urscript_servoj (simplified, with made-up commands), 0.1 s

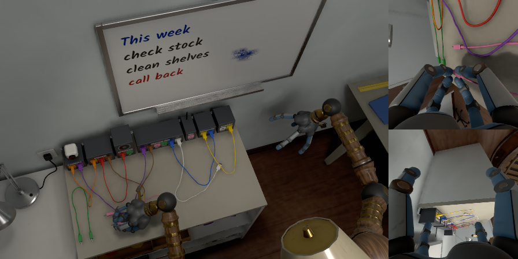R joints 60 57 -68 77 81 -91 -115, 744 -405 94, 9 49 -86, -59 73 36, 195, tips 0 -110 179, 109 0 179, 0 109 179, -109 0 179. L joints 59 7 -59 114 -48 -105 111, 560 488 54, 8 79 -61, 66 -50 -56, 15, tips 0 20 178, 15 0 176, 0 -15 176, -19 -2 178. Torso joints 298. Base. Camera 67 357 1755, 44 -17 -88, -29 -96 4
right: servoj([1.0542, 0.9999, -1.1812, 1.3492, 1.4171, -1.5932, -2.0108])
right: rq_move(0)
right: set_thumb([0.000, -0.110, 0.179])
right: set_index([0.109, 0.000, 0.179])
right: set_middle([0.000, 0.109, 0.179])
right: set_ring([-0.109, 0.000, 0.179])
left: servoj([1.0243, 0.1226, -1.0356, 1.9936, -0.8378, -1.8314, 1.9457])
left: rq_move(236)
left: set_thumb([0.000, 0.020, 0.178])
left: set_index([0.015, 0.000, 0.176])
left: set_middle([0.000, -0.015, 0.176])
left: set_ring([-0.019, -0.002, 0.178])
set_torso([0.298])
set_base([0.000, 0.000, 0.0000])

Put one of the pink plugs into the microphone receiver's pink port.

left: servoj([1.0391, 0.1472, -1.0708, 2.0131, -0.8274, -1.8725, 1.9423])
left: rq_move(242)
left: set_thumb([0.000, 0.016, 0.177])
left: set_index([0.014, 0.000, 0.175])
left: set_middle([0.000, -0.013, 0.175])
left: set_ring([-0.013, 0.002, 0.175])
